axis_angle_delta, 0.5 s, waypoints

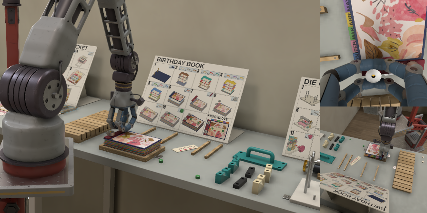R 555 374 49, 0 0 -100, -71 -70 0, 0, tips 18 -4 131, 18 3 131, -18 4 131, -18 -4 131. Base. Camera 376 -1099 557, 20 94 -27, 98 -19 6

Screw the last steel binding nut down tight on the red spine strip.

position: 0.0 0.0 -0.4; rotation: 0.00 0.00 -1.00 56.5; thumb: 0.0 1.8 -1.6; index: 0.0 -2.7 -2.5; middle: 0.0 -2.8 -2.6; ring: 0.0 2.8 -2.6
base: 0.0 0.0 0.0
